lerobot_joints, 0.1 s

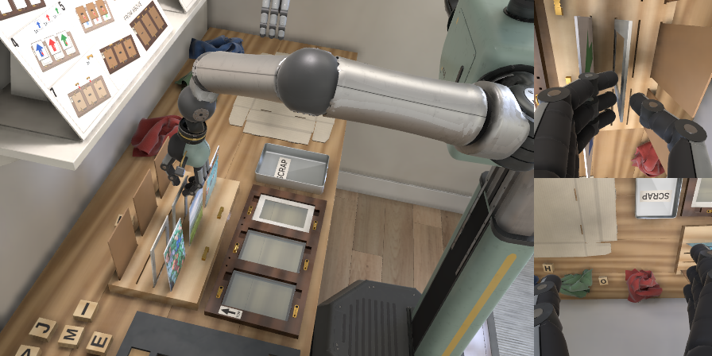R joints 142 36 -134 100 -75 37 52, 530 -280 408, 0 0 -100, 0 100 0, 126, tips 0 -75 145, 23 74 147, 0 74 147, -23 74 147. L joints 103 13 -127 72 -55 14 -30, 673 119 166, 17 -1 -99, 99 -4 17, 13, tips 0 16 145, 23 -14 146, 0 -14 147, -23 -14 147. Torso joints 790. Base. Camera 414 912 963, 6 -73 -68, -99 -15 8
{"right_j1.pos": 141.9, "right_j2.pos": 36.4, "right_j3.pos": -133.9, "right_j4.pos": 99.9, "right_j5.pos": -75.5, "right_j6.pos": 37.3, "right_j7.pos": 52.4, "right_grip.pos": 100, "right_thumb_x.pos": 0.0, "right_thumb_y.pos": -75.3, "right_thumb_z.pos": 145.1, "right_index_x.pos": 23.0, "right_index_y.pos": 73.6, "right_index_z.pos": 146.7, "right_middle_x.pos": 0.0, "right_middle_y.pos": 73.6, "right_middle_z.pos": 146.7, "right_ring_x.pos": -23.0, "right_ring_y.pos": 73.6, "right_ring_z.pos": 146.7, "left_j1.pos": 103.0, "left_j2.pos": 12.8, "left_j3.pos": -126.9, "left_j4.pos": 71.9, "left_j5.pos": -55.4, "left_j6.pos": 13.9, "left_j7.pos": -30.2, "left_grip.pos": 10, "left_thumb_x.pos": 0.0, "left_thumb_y.pos": 16.1, "left_thumb_z.pos": 144.9, "left_index_x.pos": 23.0, "left_index_y.pos": -14.1, "left_index_z.pos": 146.5, "left_middle_x.pos": 0.0, "left_middle_y.pos": -14.2, "left_middle_z.pos": 146.5, "left_ring_x.pos": -23.0, "left_ring_y.pos": -14.3, "left_ring_z.pos": 146.6, "t1.pos": 789.8, "forward.pos": 0.0, "left.pos": 0.0, "turn_left.pos": 0.0}

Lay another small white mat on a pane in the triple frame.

{"right_j1.pos": 141.9, "right_j2.pos": 36.5, "right_j3.pos": -133.9, "right_j4.pos": 100.0, "right_j5.pos": -75.5, "right_j6.pos": 37.3, "right_j7.pos": 52.5, "right_grip.pos": 100, "right_thumb_x.pos": 0.0, "right_thumb_y.pos": -75.3, "right_thumb_z.pos": 145.1, "right_index_x.pos": 23.0, "right_index_y.pos": 73.6, "right_index_z.pos": 146.8, "right_middle_x.pos": 0.0, "right_middle_y.pos": 73.6, "right_middle_z.pos": 146.8, "right_ring_x.pos": -23.0, "right_ring_y.pos": 73.6, "right_ring_z.pos": 146.8, "left_j1.pos": 100.9, "left_j2.pos": 13.6, "left_j3.pos": -124.3, "left_j4.pos": 70.8, "left_j5.pos": -57.0, "left_j6.pos": 12.1, "left_j7.pos": -32.0, "left_grip.pos": 10, "left_thumb_x.pos": 0.0, "left_thumb_y.pos": 16.6, "left_thumb_z.pos": 145.1, "left_index_x.pos": 23.0, "left_index_y.pos": -14.1, "left_index_z.pos": 146.5, "left_middle_x.pos": 0.0, "left_middle_y.pos": -14.2, "left_middle_z.pos": 146.6, "left_ring_x.pos": -23.0, "left_ring_y.pos": -14.2, "left_ring_z.pos": 146.7, "t1.pos": 790.1, "forward.pos": -0.1, "left.pos": -0.1, "turn_left.pos": 0.0}
